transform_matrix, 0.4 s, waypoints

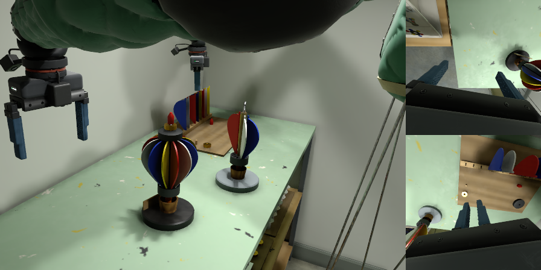R 827 -121 234, -5 -4 -100, 60 -80 0, 17. L 579 624 291, 0 0 -100, 0 -100 0, 110. Base. Camera 14 948 547, 55 -76 -35, -80 -60 6
right matrix: 0.798 0.600 -0.052 0.827 0.599 -0.800 -0.037 -0.121 -0.063 -0.002 -0.998 0.234; gripper: 0.017
left matrix: 1.000 -0.004 -0.005 0.579 -0.004 -1.000 -0.003 0.624 -0.005 0.003 -1.000 0.291; gripper: 0.110
base: 0.000 0.000 0.000

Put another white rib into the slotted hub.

right matrix: 0.965 0.252 -0.067 0.961 0.251 -0.968 -0.024 -0.180 -0.071 0.007 -0.997 0.190
left matrix: 1.000 -0.004 -0.004 0.580 -0.004 -1.000 -0.003 0.623 -0.004 0.003 -1.000 0.291
base: 0.000 0.000 0.001
